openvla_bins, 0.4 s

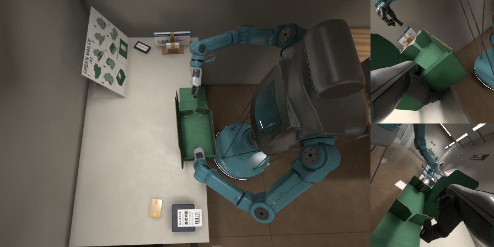R 55 -162 1168, -5 58 81, -14 80 -58, 31, tips 16 15 107, 16 79 108, 6 44 74. L 72 184 1209, -3 33 94, 15 94 -32, 14, tips 14 -28 125, 20 -53 123, 5 -60 123. Base. Camera 1218, 3 -32 -95

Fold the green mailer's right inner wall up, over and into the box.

126 61 162 133 138 129 82 128 128 128 128 128 128 128 128 128 128 128 128 128 128 128 0 128 128 128 128 128 128 128 128 128 128 128 128
